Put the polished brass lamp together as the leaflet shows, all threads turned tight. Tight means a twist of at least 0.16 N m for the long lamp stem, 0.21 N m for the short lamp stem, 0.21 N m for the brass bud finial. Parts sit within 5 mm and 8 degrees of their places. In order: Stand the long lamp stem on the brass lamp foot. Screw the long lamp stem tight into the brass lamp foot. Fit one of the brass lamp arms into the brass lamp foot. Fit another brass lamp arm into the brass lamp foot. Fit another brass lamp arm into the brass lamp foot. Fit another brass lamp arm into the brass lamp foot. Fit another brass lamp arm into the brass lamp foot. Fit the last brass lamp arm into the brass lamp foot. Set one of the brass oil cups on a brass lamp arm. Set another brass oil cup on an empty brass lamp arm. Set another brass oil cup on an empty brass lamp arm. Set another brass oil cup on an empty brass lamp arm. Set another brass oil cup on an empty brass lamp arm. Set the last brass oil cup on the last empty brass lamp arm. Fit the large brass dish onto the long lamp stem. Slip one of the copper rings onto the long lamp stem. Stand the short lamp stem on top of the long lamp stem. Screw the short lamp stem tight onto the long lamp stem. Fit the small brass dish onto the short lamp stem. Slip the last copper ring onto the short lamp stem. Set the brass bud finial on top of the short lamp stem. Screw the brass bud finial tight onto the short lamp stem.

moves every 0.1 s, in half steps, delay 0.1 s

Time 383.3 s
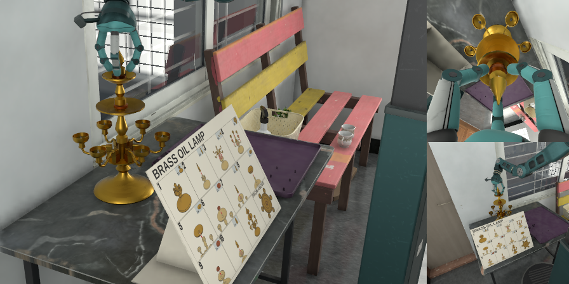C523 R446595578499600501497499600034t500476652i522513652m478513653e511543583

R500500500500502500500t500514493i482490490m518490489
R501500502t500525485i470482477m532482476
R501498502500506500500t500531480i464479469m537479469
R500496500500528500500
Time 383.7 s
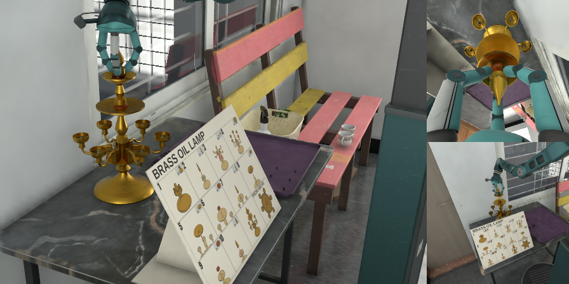C523 R446595578500600500498500600023t500481651i517510651m483510651e511543583

R501496502501554502500
R501496502503584501500t500529482i465480471
R501496502502608499500
R501496502500618500500
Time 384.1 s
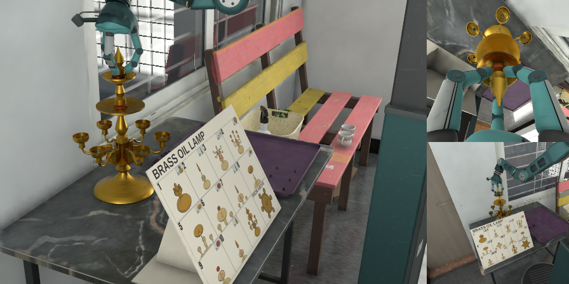C523 R446596578500600501536499593022t500481651i517510651m483510651e516551582

R501496502501616502500
R503496501501608502500
R502496499501592502500
R502496499501554502500
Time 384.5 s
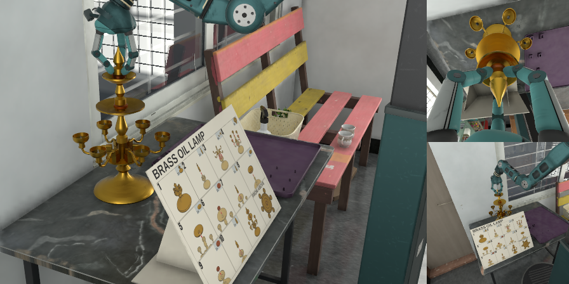C523 R446596578501600500594499535022t500481651i516510651m483510651e524560577

R502494499503520501500
hold
hold
hold
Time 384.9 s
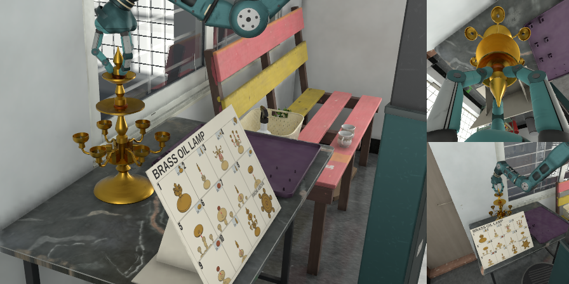C523 R446596578501600501599499512022t500482651i516509651m483510651e525561575

hold
hold
R504490498
hold
R504490498
